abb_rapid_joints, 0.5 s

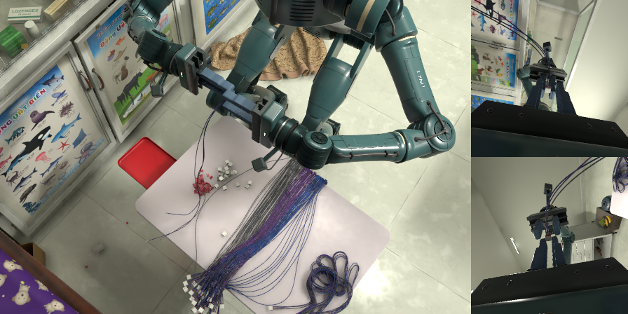R joints 50 25 -41 108 108 -45 51, 432 64 910, 0 100 1, 0 1 -100, 11. L joints 56 52 -46 104 147 -51 24, 453 85 911, 1 -100 0, -1 0 100, 26. Torso joints 146. Camera 935 471 1820, -37 -29 -88, -59 81 -2
T_ROB_R: MoveAbsJ [50.4,25.1,-41.2,107.9,108.2,-45.5,51.2], vmax, fine, tool0;
T_ROB_R: g_MoveTo 10.7;
T_ROB_L: MoveAbsJ [55.6,52.5,-46.2,104.3,147.2,-51.0,24.2], vmax, fine, tool0;
T_ROB_L: g_MoveTo 26.4;
Set_torso [145.8];

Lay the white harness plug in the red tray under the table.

T_ROB_R: MoveAbsJ [56.1,25.3,-42.7,104.8,108.8,-52.5,50.1], vmax, fine, tool0;
T_ROB_R: g_MoveTo 8.2;
T_ROB_L: MoveAbsJ [50.1,53.5,-38.1,102.9,146.1,-57.0,25.3], vmax, fine, tool0;
